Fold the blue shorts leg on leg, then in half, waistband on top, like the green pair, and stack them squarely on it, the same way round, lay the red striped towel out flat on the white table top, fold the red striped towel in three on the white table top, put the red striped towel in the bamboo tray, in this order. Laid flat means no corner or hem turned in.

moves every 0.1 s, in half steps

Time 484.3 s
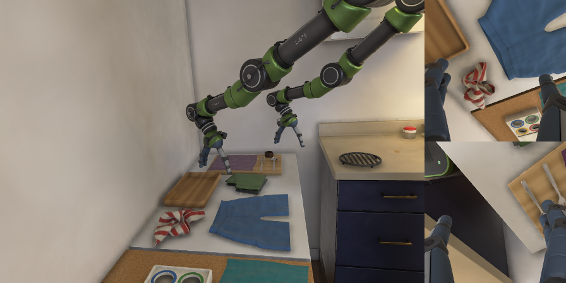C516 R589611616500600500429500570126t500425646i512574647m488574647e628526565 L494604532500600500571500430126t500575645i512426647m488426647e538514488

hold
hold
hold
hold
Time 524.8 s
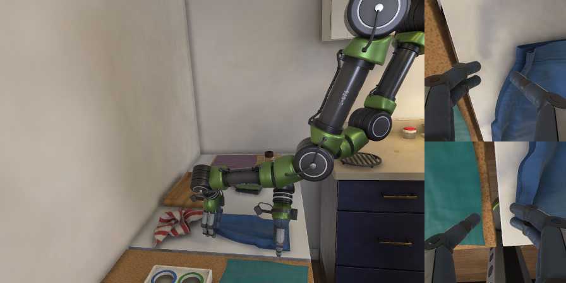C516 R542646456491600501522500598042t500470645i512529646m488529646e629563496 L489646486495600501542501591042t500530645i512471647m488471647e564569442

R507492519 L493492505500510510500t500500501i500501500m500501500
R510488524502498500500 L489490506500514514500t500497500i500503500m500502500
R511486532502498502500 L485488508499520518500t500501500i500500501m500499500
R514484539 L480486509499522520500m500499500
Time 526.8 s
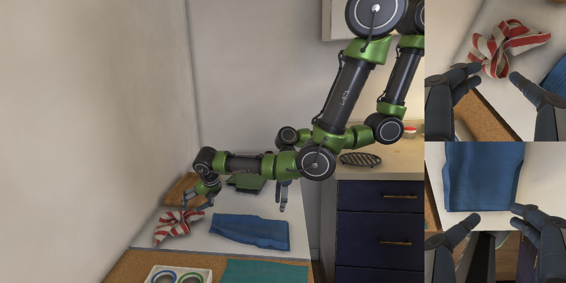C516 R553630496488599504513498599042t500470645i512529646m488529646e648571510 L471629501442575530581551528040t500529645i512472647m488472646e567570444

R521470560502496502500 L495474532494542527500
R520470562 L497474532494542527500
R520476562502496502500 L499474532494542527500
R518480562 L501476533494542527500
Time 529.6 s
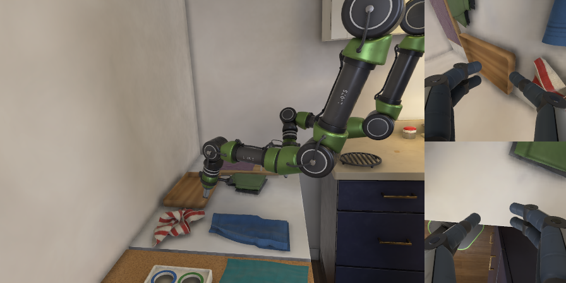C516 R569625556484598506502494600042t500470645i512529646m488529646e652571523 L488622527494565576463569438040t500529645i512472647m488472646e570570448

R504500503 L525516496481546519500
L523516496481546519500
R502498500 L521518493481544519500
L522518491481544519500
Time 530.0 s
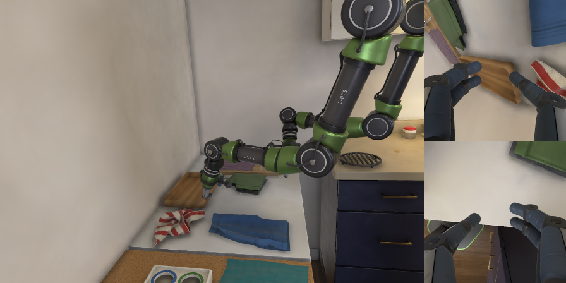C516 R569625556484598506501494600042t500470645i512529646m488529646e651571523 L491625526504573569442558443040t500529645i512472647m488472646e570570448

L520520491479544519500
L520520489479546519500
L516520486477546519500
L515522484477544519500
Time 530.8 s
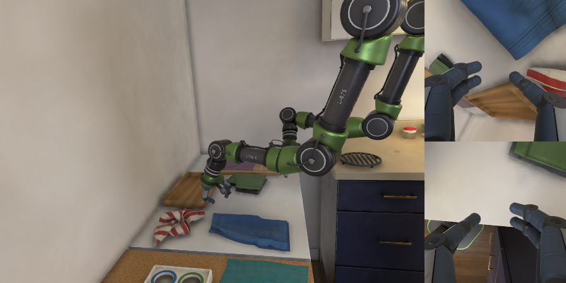C516 R569625556484598506501494600042t500470645i512529646m488529646e651571523 L496633521516589544411532468040t500529645i512472647m488472646e571570450

L504520478475544518500
L502520476475544518500
L500520476475542518500
L498518477475542518500
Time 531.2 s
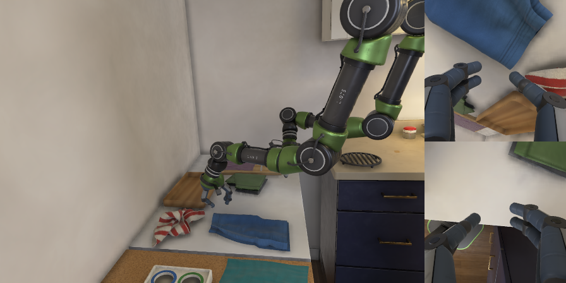C516 R569625556484598506501494600042t500470645i512529646m488529646e651571523 L495636517516595527403520487040t500529645i512472647m488472646e571570450

L496518477473542516500
L493516479473540516500
L493514479475536516500
L493512481477532515500
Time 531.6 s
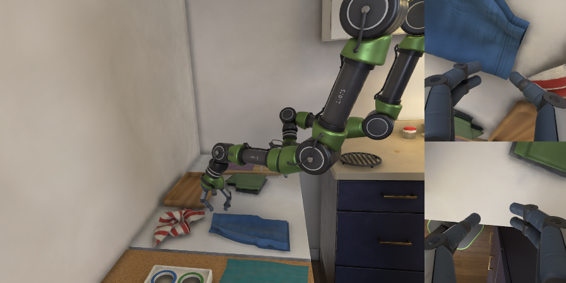C516 R569625556484598506501494600042t500470645i512529646m488529646e651571523 L494639514511599511401511505040t500529645i512472647m488472646e571569451

L495508483482528513500
L494506485484524510500
L496504489489520508500
L495504491491516507500
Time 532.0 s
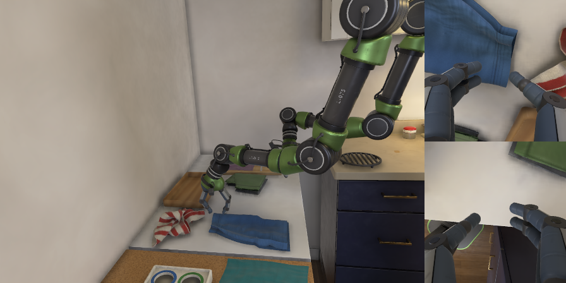C516 R569625556484598506501494600042t500470645i512529646m488529646e651571523 L493640511507600501402507517040t500529645i512472647m488472646e571569451

L497502493493510505500
hold
hold
hold
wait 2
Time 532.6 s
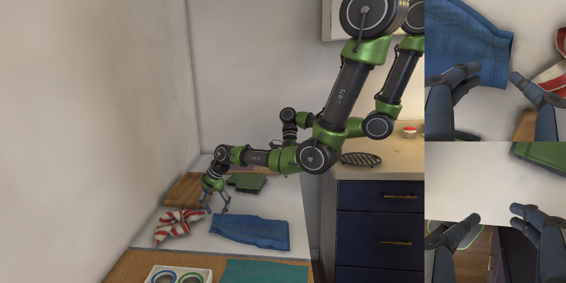C516 R569625556484598506501494600042t500470645i512529646m488529646e651571523 L492641511505600498402505521040t500529645i512472647m488472646e571569452

L500504498
L498508498
L496516497
L496522497
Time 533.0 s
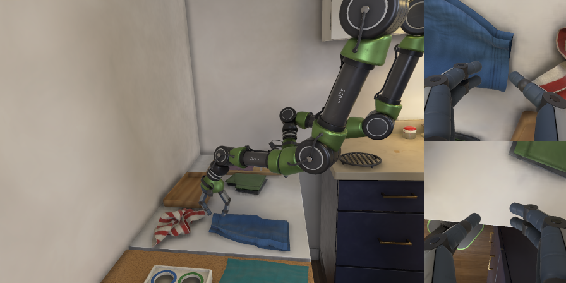C516 R569625556484598506501494600042t500470645i512529646m488529646e651571523 L492642510505600498402506520040t500529645i512472647m488472646e571569452

L496526497
L496528497
L498528498
L500528498
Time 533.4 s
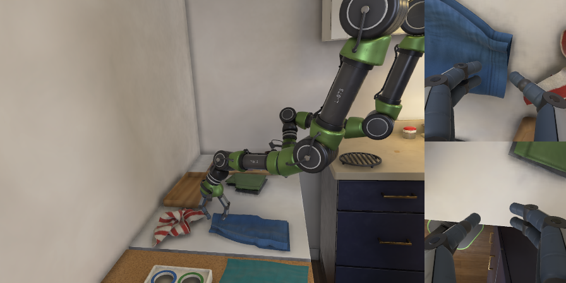C516 R569625556484598506501494600042t500470645i512529646m488529646e651571523 L491647510505600498402506520040t500529645i512472647m488472646e569569453

L502526498
L502520500
L502512498
hold
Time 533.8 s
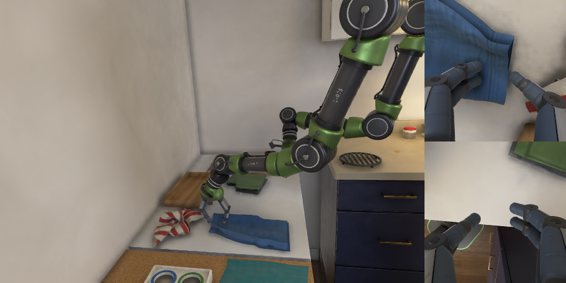C516 R569625556484598506501494600042t500470645i512529646m488529646e651571523 L491650510505600498402506520040t500529645i512472647m488472646e569568453

hold
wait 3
L502500500
L502504500
L500506500
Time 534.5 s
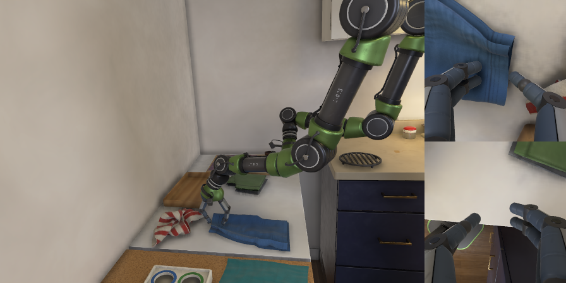C516 R569625556484598506501494600042t500470645i512529646m488529646e651571523 L491651510505600498402505520040t500529645i512472647m488472646e569568453

L500508500
L500508498
L502508498
L502508498
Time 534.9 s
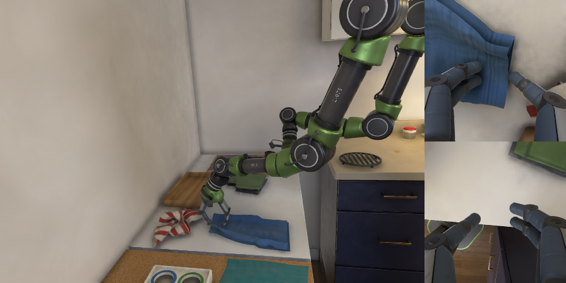C516 R569625556484598506501494600042t500470645i512529646m488529646e651571523 L491652510505600498402506520040t500529645i512472647m488472646e568568454

hold
L502504500
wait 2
L502500498
hold
Li500499500
hold
L502502498m500499501
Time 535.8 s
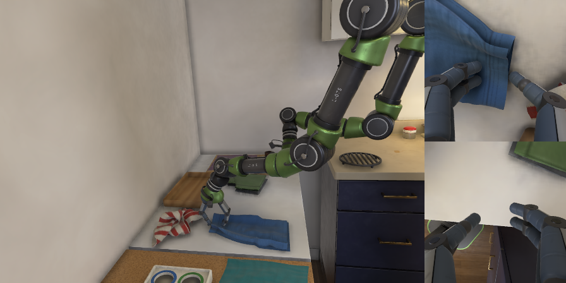C516 R569625556484598506501494600042t500470645i512529646m488529646e651571523 L491653510505600498402506520040t500529645i512472646m488472646e568568454

L502504498
hold
L502504498
Li500499501
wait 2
L505506497t500495500i500505500m500505500
L509506497
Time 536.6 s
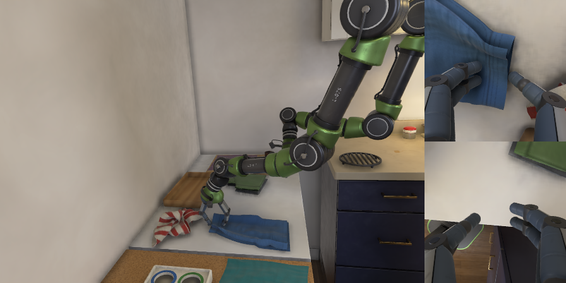C516 R570625556484598506501494600042t500470645i512529646m488529646e651571523 L491653510506600498402506521037t500527645i512473647m488473647e567568454

Li500505500m500505500
L511506496t500495500i500505500m500505500
Li500505500m500505500
L509506495t500495500i500505500
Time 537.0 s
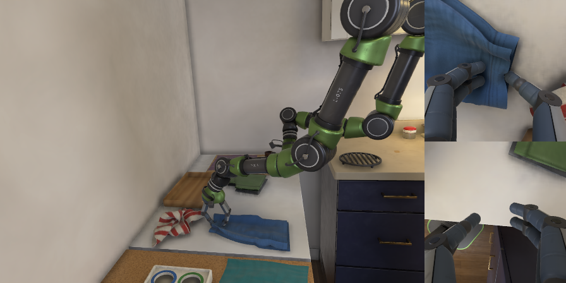C516 R570625556484598506501494600042t500470645i512529646m488529646e651571523 L492653510506600498402506521028t500522645i512477646m488477646e568568454

L509506497t500495500i500505500m500504500
L511506496t500495500i500505500m500504500
L511506496t500495500m500504500
L511506496t500495500i500505500m500504501
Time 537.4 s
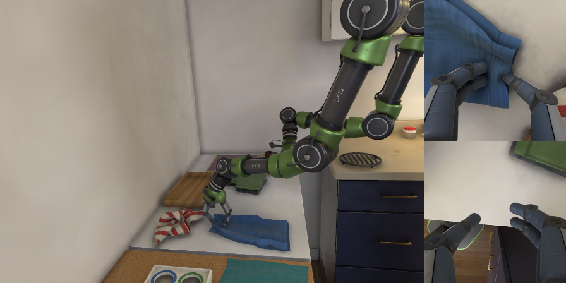C516 R570625556484598506501494600042t500470645i512529646m488529646e651571523 L493653510505600498402506521020t500518646i512482646m488481646e569569453

L511506496t500494500m500504501
L511506496t500494499i500504500m500504500
L511506496t500493499i500504500m500505500
L511506496t500493499i500504500
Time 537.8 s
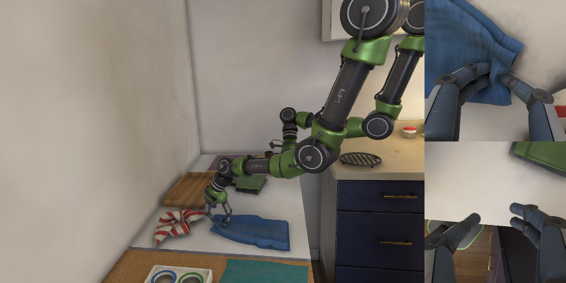C516 R570625556484598506501494600042t500470645i512529646m488529646e651571523 L495653510505600498402505521011t500513646i512486646m488486646e570569453

Li500504501m500504501
Lt500500499i500504500m500504500
Li500505500m500504500
Li500505500m500505500
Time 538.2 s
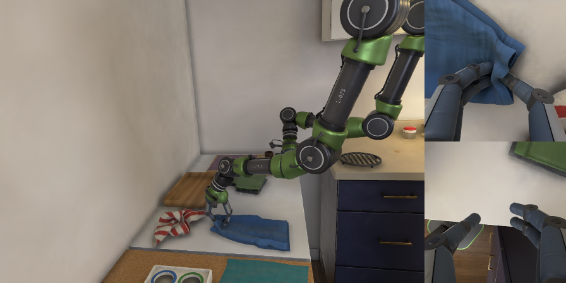C516 R570625556484598506501494600042t500470645i512529646m488529646e651571523 L495653509505600498402505521009t500514646i512488647m488488646e571569452

Li500505500
Li500501500m500501500
Lt500487494i500509496m500508496
Lt500476488i500518492m500517492
Lt500469482i500523488m500523488
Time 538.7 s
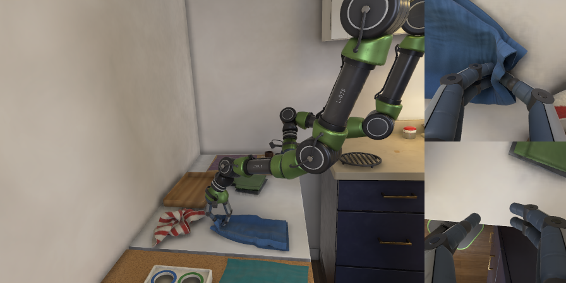C516 R570625556484598506501494600042t500470645i512529646m488529646e651571523 L495653509505600498402506521003t500511644i512492645m488491645e571569452

Lt500472484
hold
L501502496t500473484
L501494496
L503480496501500504500
L505466497
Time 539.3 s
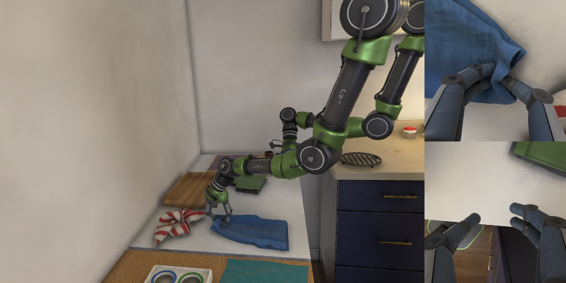C516 R569625556484598506501494600042t500470645i512529646m488529646e651571523 L495652509505600499402505521002t500511644i512493645m488491645e572570452

L509454497501500506500
L515446496501500508500
L519444495503500509500
L525446494503500509500
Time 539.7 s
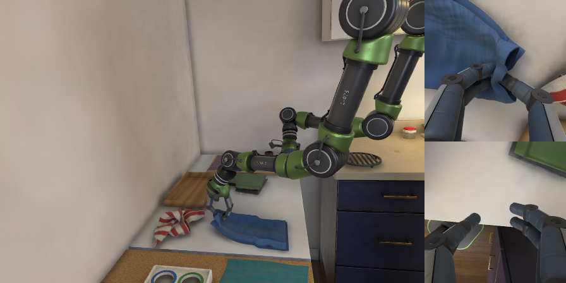C516 R569625556484598506501494600042t500470645i512529646m488529646e651571523 L497646509502600499402502521001t500511644i512493645m488492645e576571448

L527448494503500509500
L534450493501500508500
L538452492501500508500
L542456491501500508500
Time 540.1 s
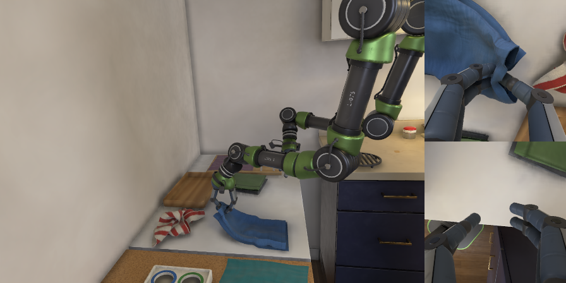C516 R569625556484598506501494600042t500470645i512529646m488529646e651571523 L501637508497600500402497520001t500511644i512493645m488492645e582573444

L546460489503500509500
L549462488503500509500
L551468488503500509500
L549472488501500506500
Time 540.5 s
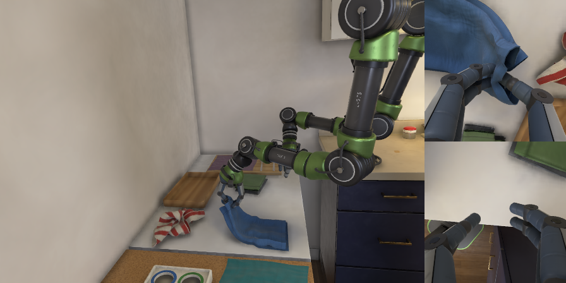C516 R570625556484598506501494600042t500470645i512529646m488529646e651571523 L508632506492600501402492520001t500511644i512493645m488492645e588574438

L544480491501500506500
L535484494
L525490494
hold
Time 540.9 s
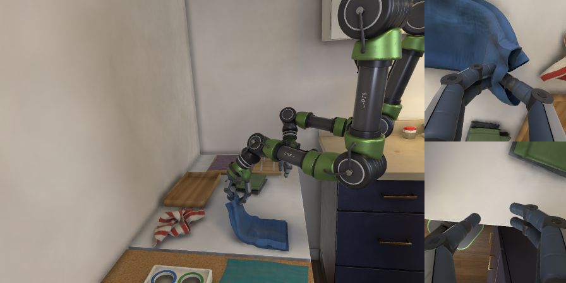C516 R570625556484598506501494600042t500470645i512529646m488529646e651571523 L514629505489599502403489520001t500511644i512493645m488492645e592575434

hold
hold
hold
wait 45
L509498497501500506500
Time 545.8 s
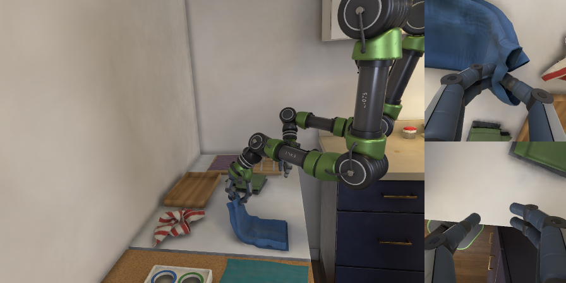C516 R569625556484598506501494600042t500470645i512529646m488529646e651571523 L515629505489599502403489520001t500511644i512493645m488492645e593575433

L515494494502500511500
L528492492503500517500
L538490490505500521500
L548492490506500525500
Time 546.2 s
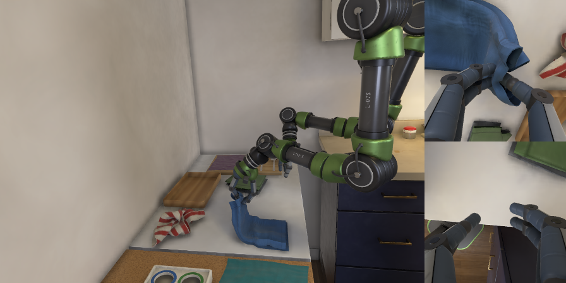C516 R569625556484598506501494600042t500470645i512529646m488529646e651571523 L518628504481598503404481520001t500511644i512493645m488492645e596575429

L557496487506500525500
L561498488506500523500
L563502486505500519500
L563506486503502517500m500520490
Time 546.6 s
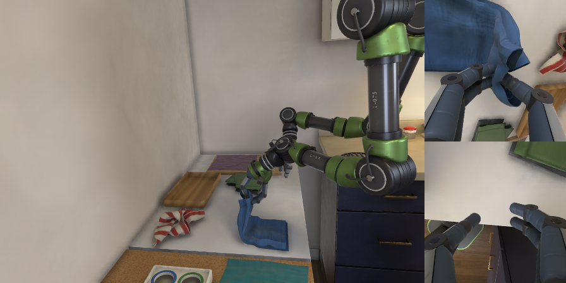C516 R570625556484598506501494600042t500470645i512529646m488529646e651571523 L526628502470595506407469519001t500511644i512493645m488492645e600574420

L561512486504502515500
L559516485504500515500
L557520487504500515500
L555524487504500515500
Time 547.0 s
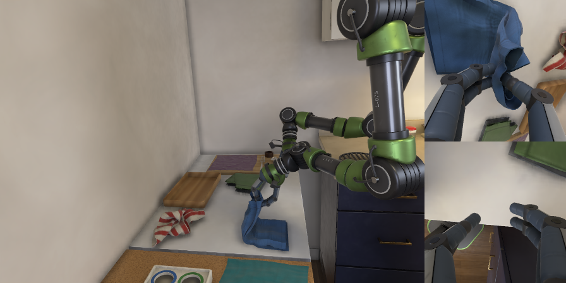C516 R570625556484598506501494600042t500470645i512529646m488529646e651571523 L536630500462592508410461519001t500511644i512493645m488492645e601572413

L553530488504500515500
L548534490504500513500
L544536491504500513500
L540540490502500512500
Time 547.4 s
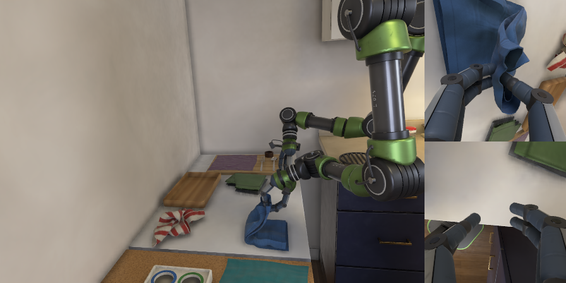C516 R569625556484598506501494600042t500470645i512529646m488529646e651571523 L543635499455589510413454518001t500511644i512493645m488492645e599572408

L534542491502500514500
L530544493502500514500
L523544496504500513500
L517542497504500513500
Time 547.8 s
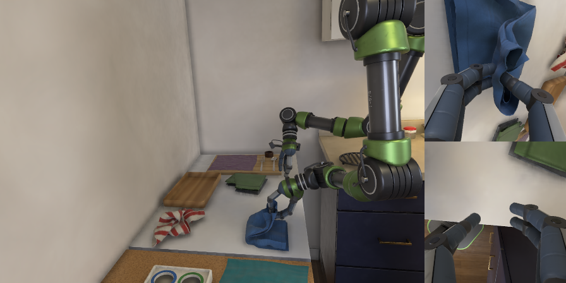C516 R569625556484598506501494600042t500470645i512529646m488529646e651571523 L547642498448585511417447517001t500511644i512494644m488493645e596572409

L512536498502502511500
L509530497503502509500
L506522499501500506500
L502514498
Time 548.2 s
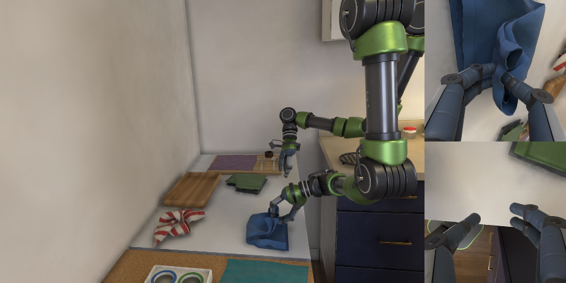C516 R569625556484598506501494600042t500470645i512529646m488529646e651571523 L548647498445582512419443517001t500511644i512494644m488493645e595572411

hold
hold
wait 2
L505500497
L509500497
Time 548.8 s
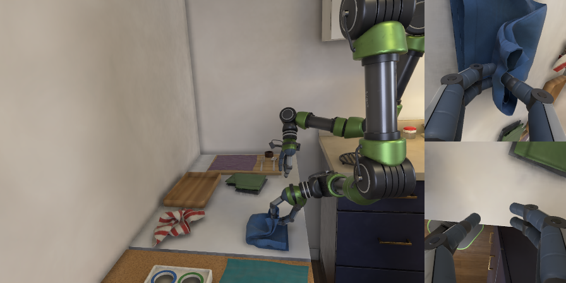C516 R570625556484598506501494600042t500470645i512529646m488529646e651571523 L548648498444582511420443517001t500511644i512494644m488493645e594572412

L513500496500500498500
L515500494
L515502492499500496500
L515502492
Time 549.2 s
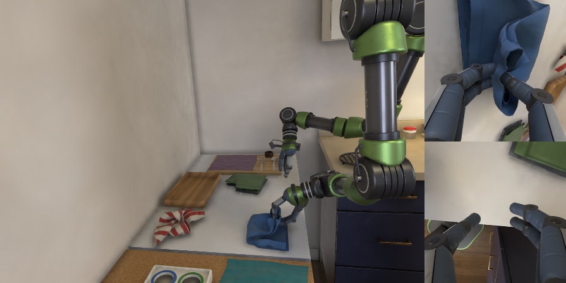C516 R569625556484598506501494600042t500470645i512529646m488529646e651571523 L550648497445583511419444517001t500511644i512494644m488493645e594572411

L515502494499500496500
L513500496
hold
L507500497
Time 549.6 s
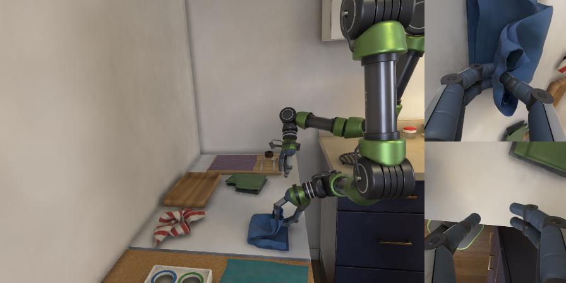C516 R569625556484598506501494600042t500470645i512529646m488529646e651571523 L552648496447584511418446517001t500511644i512494644m488493645e593572410

hold
hold
hold
L502498500500500498500i500519490
L502498500499500494500t500483491i500510495m500510495
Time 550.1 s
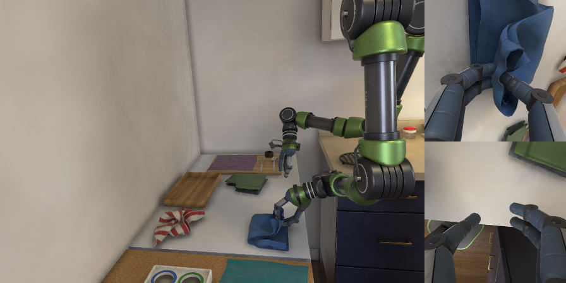C516 R569625556484598506501494600042t500470645i512529646m488529646e651571523 L552649496447584511418446517001t500511644i512494644m488493645e593572410

L502498498498500489500t500503498i500492500m500493500
L504498499496500485500t500517501i500479502m500480502
L507500497497500483500t500520502i500478502m500478502
L509500497497500481500t500518502i500483501m500483501
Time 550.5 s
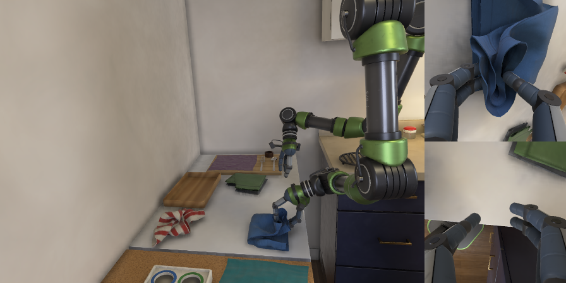C516 R569625556484598506501494600042t500470645i512529646m488529646e651571523 L553648496452587510415451518021t500520644i512482646m488481646e594572409

L509500497497500481500t500507501i500493500m500493500
L511500496495500481500i500498500
L511498496495500481500t500499500
L513498496495500481500t500497500i500502500m500502500
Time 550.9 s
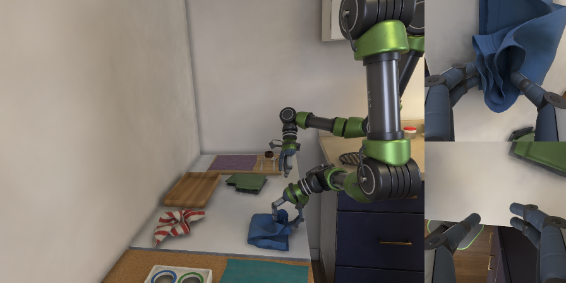C516 R570625556484598506501494600042t500470645i512529646m488529646e651571523 L554649496462592507410461519043t500531646i512470646m488470647e595572408

L515498496497500481500t500494498i500504499m500505499
L515500496497500481500t500494498i500505499m500505499
L515500496497500481500t500496500
L517498497497500483500t500499500i500501500
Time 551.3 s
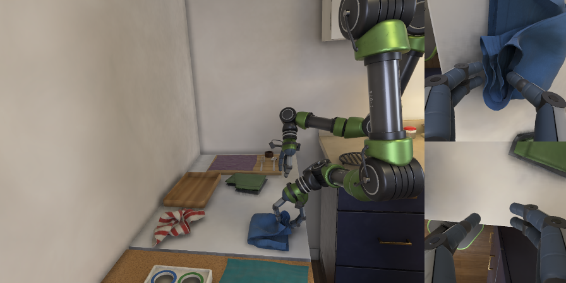C516 R570625556484598506501494600042t500470645i512529646m488529646e651571523 L556649495470595506407470519034t500525644i512474646m488475646e596572408

L519498497498500488500t500501501
L521498495i500500501m500500501
L523500494499500496500t500505501i500496501m500496501
L525500494499500496500
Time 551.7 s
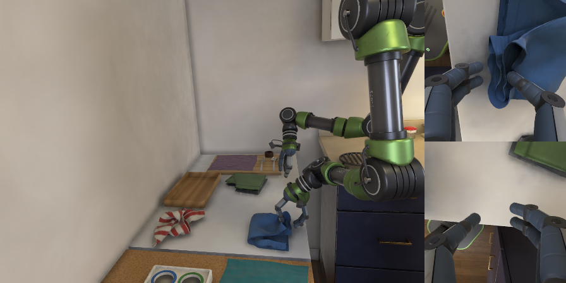C516 R569625556484598506501494600042t500470645i512529646m488529646e651571523 L559649495477597505405476520035t500526645i512474646m488474646e596571407

L530500493
L532500493
L532500493500500498500
L532500493
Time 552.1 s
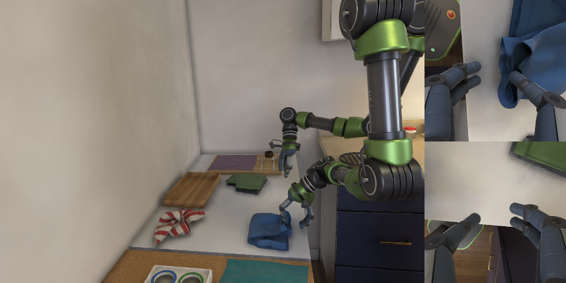C516 R570625556484598506501494600042t500470645i512529646m488529646e651571523 L564649494478598504405478520041t500530645i512471646m488472647e595571406

L532500493498500498500
L530498493498500498500
L530494493
L528488492500500498500
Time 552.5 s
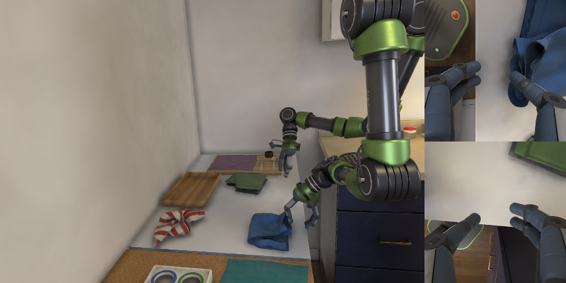C516 R569625556484598506501494600042t500470645i512529646m488529646e651571523 L568649493479598504404479520041t500530645i512471646m488472647e593571405

L530482493
L528478492
L523478496
L519482497
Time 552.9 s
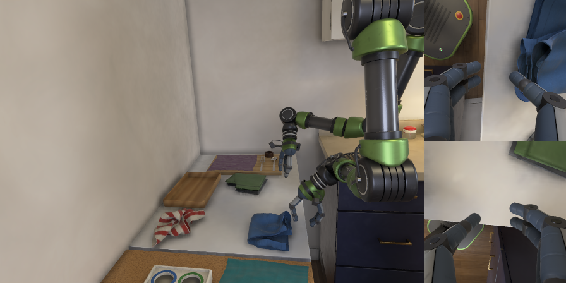C516 R569625556484598506501494600042t500470645i512529646m488529646e651571523 L572646492480598504404479520041t500530645i512471646m488472647e591570404

L512488498
hold
hold
hold
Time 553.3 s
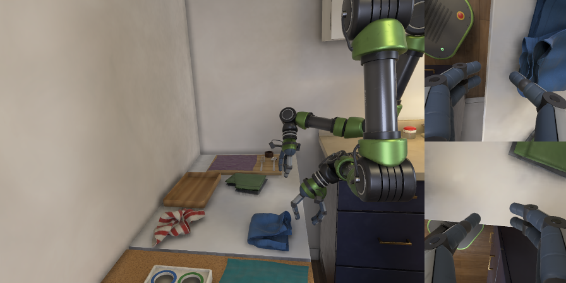C516 R569625556484598506501494600042t500470645i512529646m488529646e651571523 L574645492480598504404479520041t500530645i512471646m488472647e590570404

hold
L499486492500500502500
L496472485501500506500
L494454477502500511500
L492442472504500513500
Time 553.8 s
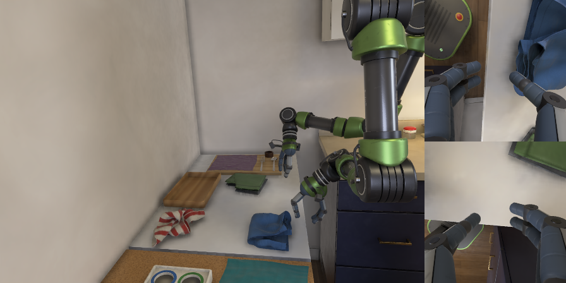C516 R569625556484598506501494600042t500470645i512529646m488529646e651571523 L573641490478597504405477520041t500530645i512471646m488472647e589570402

L493436468504500515500
L493434466504500515500
L493438470502500514500
L494448475502500512500
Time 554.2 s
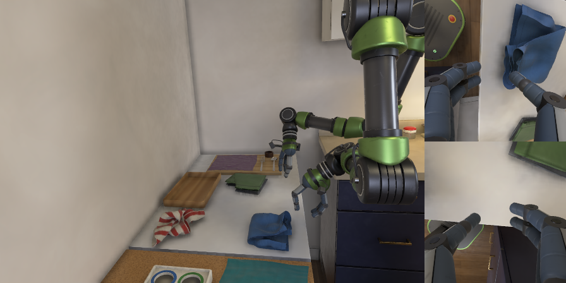C516 R570625556484598506501494600042t500470645i512529646m488529646e651571523 L572632485470595506407470519041t500530645i512471646m488472647e586567396

L497464483
hold
hold
hold
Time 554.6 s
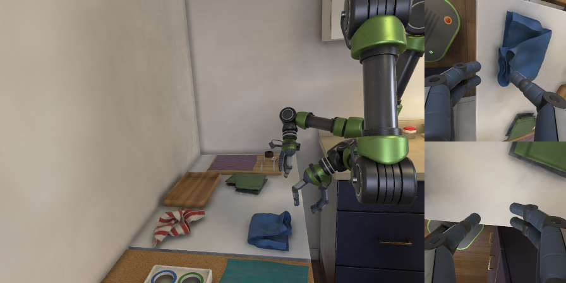C516 R569625556484598506501494600042t500470645i512529646m488529646e651571523 L571627483467594507408466519041t500530645i512471646m488472647e585566394

hold
hold
B501500507
B503501520
L500500498 B505501535
